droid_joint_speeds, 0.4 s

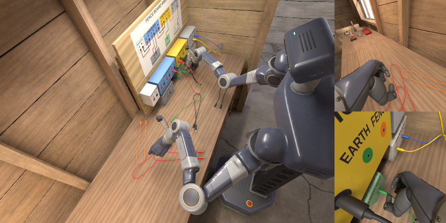R joints 17 57 26 40 -16 -68 68, 683 -452 68, 48 45 -75, 6 -87 -48, 10, tips 18 29 106, 18 65 108, 6 44 74, -10 41 65, -22 39 59. L joints 51 82 -94 103 37 -93 135, 555 279 179, 42 -13 -90, -29 -96 0, 11, tips 17 -29 107, 17 -65 108, 6 -43 74, -10 -41 66, -22 -39 59. Torso joints 637. Base. Camera 199 532 1047, 37 -46 -81, -88 -44 -16

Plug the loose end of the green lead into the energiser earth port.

[-0.09, -0.11, 0.02, 0.94, 0.05, -0.78, -0.19, 0.89, 0.000, 0.000, 0.000, 0.000, 0.000, 0.000, 0.000, 0.000, 0.000, 0.000, 0.000, 0.000, 0.000, 0.000, 0.000, 0.00, 0.00, 0.00, -0.01, 0.00, 0.00, 0.00, 0.90, 0.000, 0.000, 0.000, 0.000, 0.000, 0.000, 0.000, 0.000, 0.000, 0.000, 0.000, 0.000, 0.000, 0.000, 0.000, 0.000, 0.000, 0.000, 0.000]
